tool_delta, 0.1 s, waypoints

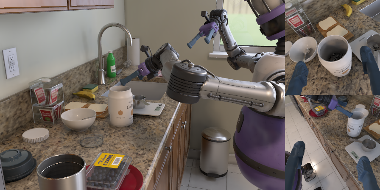R 264 181 1359, -57 54 -62, -55 31 78, 100. L -44 306 1168, -65 57 50, 61 0 80, 100. Camera 1438, 0 31 95, 100 1 0

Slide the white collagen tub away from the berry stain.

R500500500500500500500 L480497419501499499500
